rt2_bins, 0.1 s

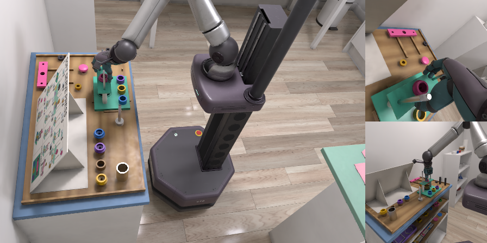R 522 -59 139, 1 0 -100, 56 -83 0, 61, tips 15 9 124, 24 85 125, 6 84 125, -10 41 66, -22 39 59. Base. Camera 546 880 1116, -25 -55 -79, -97 19 17

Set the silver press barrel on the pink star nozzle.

0 128 128 144 128 128 128 92 128 128 128 128 128 128 128 128 128 128 128 128 128 128 128 128 128 128
